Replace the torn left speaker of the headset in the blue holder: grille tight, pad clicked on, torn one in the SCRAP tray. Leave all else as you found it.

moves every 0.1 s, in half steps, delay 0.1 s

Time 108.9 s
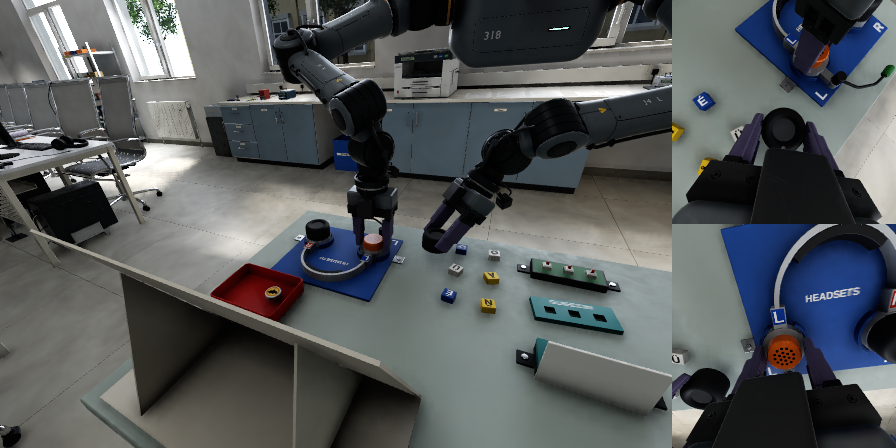C529 R514592390500600500409500542055e479497448 L546590385443582495491500600058e661524380

R500494500 L497494500
R500480500 L494482501
R498458499e493474500 L487466500
R494436501e487450500 L476446502
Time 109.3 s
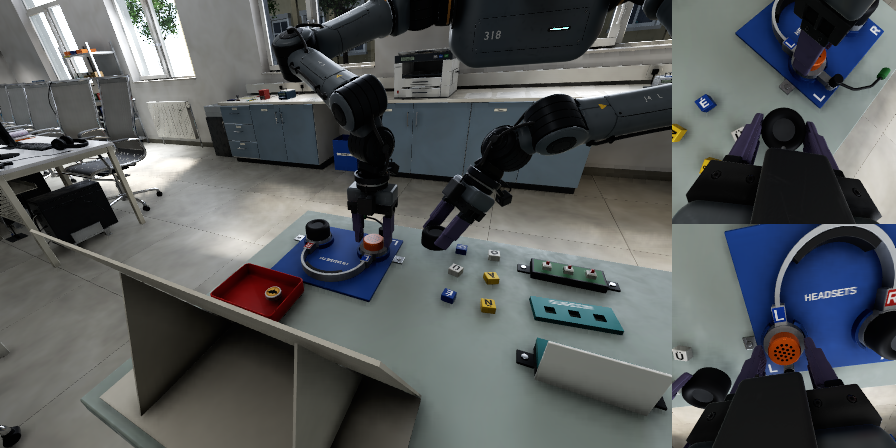C529 R514589390500600500409500542055e478496448 L546587385443582495491500600058e661524380

R480430510500500500538e481442516 L461438506
R453446527e476454542 L440446507
R431466543e475470564 L423462513
R420478550e478478573 L414480516
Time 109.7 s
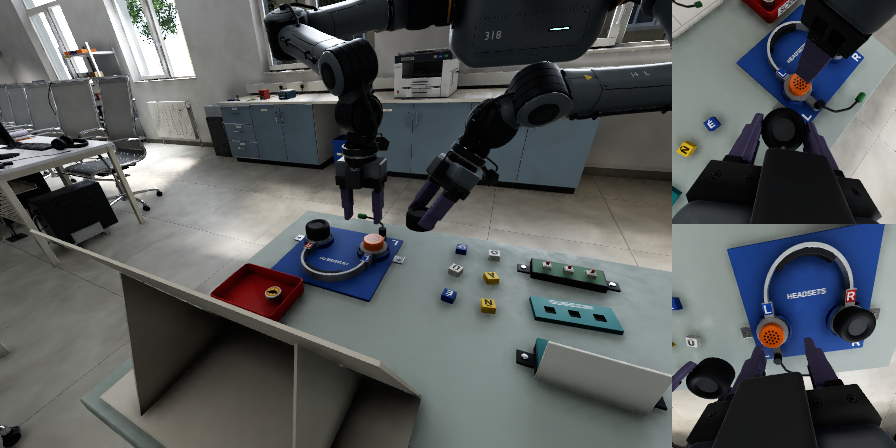C529 R505576395500600499409500542068e473484457 L533574387443582495491500600058e647518380

R419484549e482480574 L415494514
R420486548 L422500512
R420486548 L436504509
R425486544 L461514506
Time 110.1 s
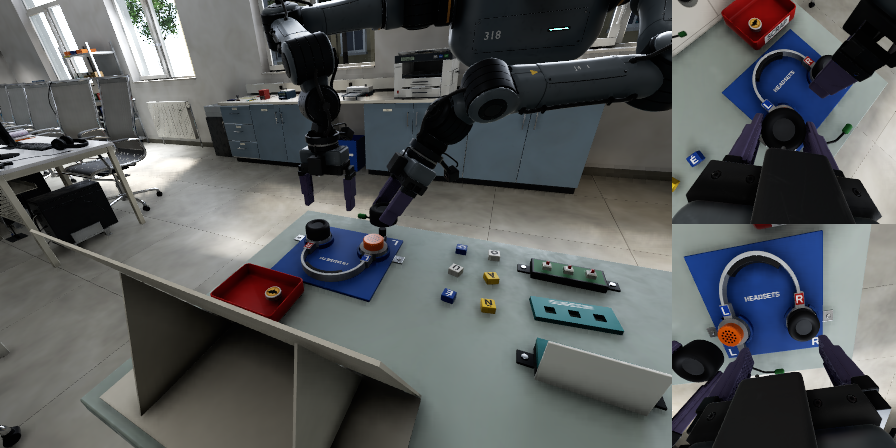C529 R489572405500600499409500542093e470481469 L517573389443582495491500600058e633515385

R437488538 L484518501
R455492527 L497510498
R474496515
R488498506 L500500500
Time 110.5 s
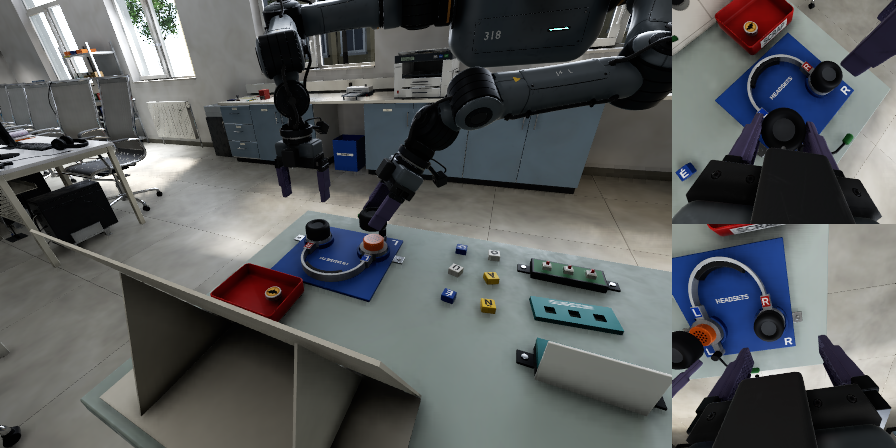C529 R476570412500600499409501542093e469479480 L513576390443582495491500600058e628514388

hold
R500500500
hold
L500504500
L500516500
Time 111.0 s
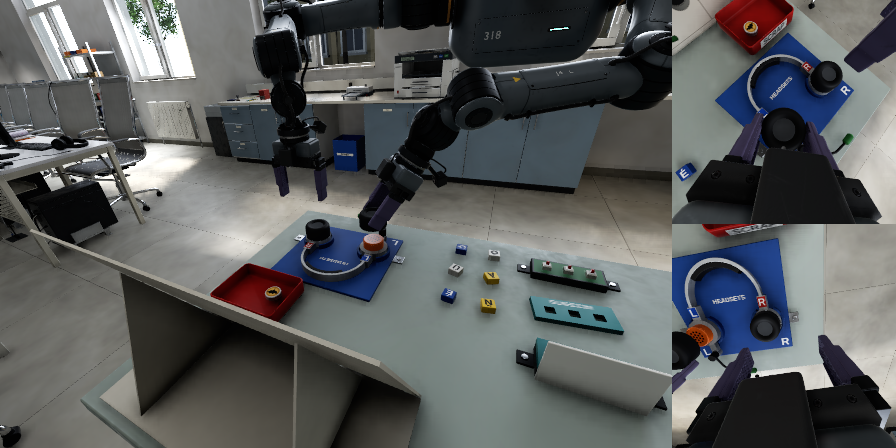C529 R475570412500600500409500542093e469478481 L513576390443582495491500600058e628514388

L500528500
L502536501
L499534502
L500524500
